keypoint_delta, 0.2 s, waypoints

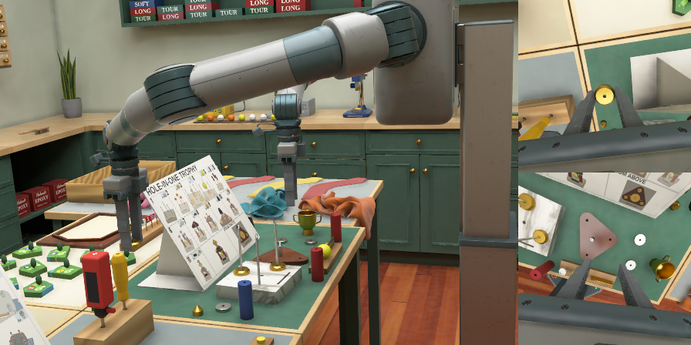R 63 474 1749, 0 100 1, 16 -1 99, 56. L -335 481 1475, -1 100 0, 33 0 94, 41. Base. Camera 642, -1 22 98, 100 6 0

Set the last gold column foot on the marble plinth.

R500500500 L554442498500500489506500508 B500500500
